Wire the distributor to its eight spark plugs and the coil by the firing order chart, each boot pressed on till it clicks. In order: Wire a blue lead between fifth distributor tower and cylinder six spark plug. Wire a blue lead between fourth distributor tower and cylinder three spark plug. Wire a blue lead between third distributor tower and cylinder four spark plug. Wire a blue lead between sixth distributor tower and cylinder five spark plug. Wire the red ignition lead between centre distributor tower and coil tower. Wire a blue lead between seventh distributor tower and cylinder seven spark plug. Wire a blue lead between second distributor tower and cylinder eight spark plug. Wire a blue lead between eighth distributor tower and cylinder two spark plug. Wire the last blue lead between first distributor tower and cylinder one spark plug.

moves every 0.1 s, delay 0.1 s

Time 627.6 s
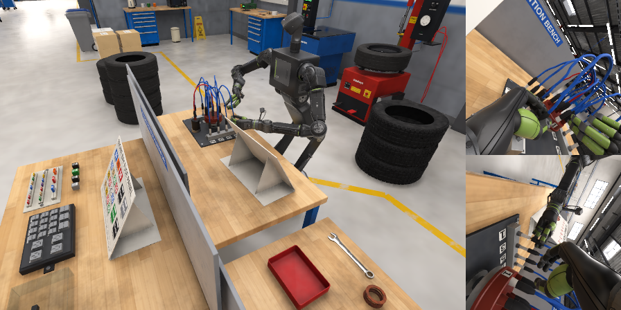C536 R491679633425542449558503418018t515530624i524563625m507563625r490540566l479539559e511660751 L502684610445505583584500555006t519461623i520440626m505440626r490457556l478458551e621679561

L506509504497501503500m500522488
L506509504497500503500t501464480
L505509503
L504510503
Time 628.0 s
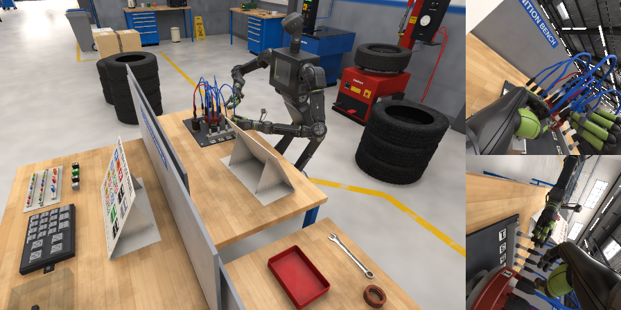C536 R491679633425542449558503418018t515530624i524563625m507563625r490540566l479539559e511660751 L504685611445505584584507554005t520460623i526441626m505439626r490457556l478458551e624685569

L504511502
L505511501
hold
L504511501
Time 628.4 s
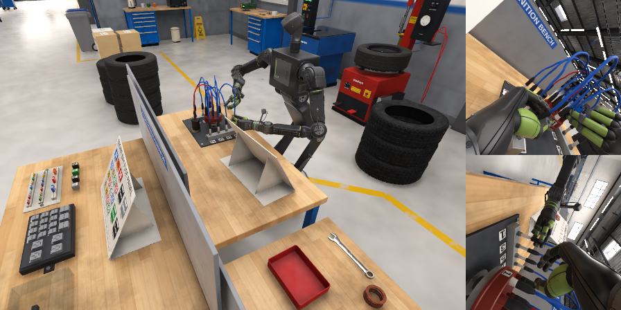C536 R491679633425542449558503418018t515530624i524563625m507563625r490540566l479539559e511660751 L504685612445504584584509554005t521459623i526440626m504439627r490457556l478458551e624686571

hold
hold
Lt501463477i493525488m501526486
L503512500t501461475i492527488m500527485
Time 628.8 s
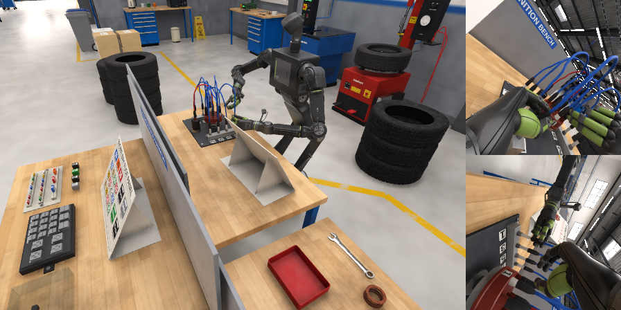C536 R491679633425542449558503418018t515530624i524563625m507563625r490540566l479539559e511660751 L504685612445504584583509554005t521459623i526440626m504439627r490457556l478458551e624686571

L503513500i493527487
L503514500t501461475
L503515500
L503516501
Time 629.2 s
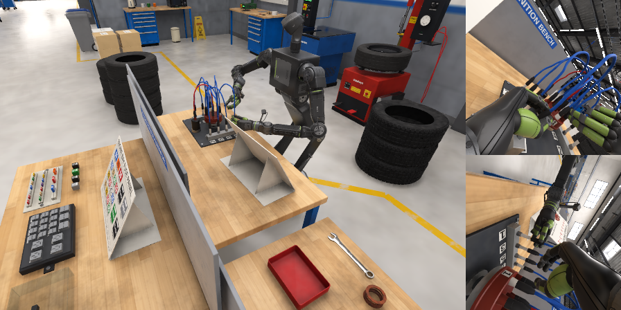C536 R491679633425542449558503418018t515530624i524563625m507563625r490540566l479539559e511660751 L504686612445504584584509554004t523458622i526439627m508439627r490457556l478458551e624687572

hold
hold
hold
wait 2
R503498502t500496500i500504500m500504500 L502508500t498477489i496517494m498516493
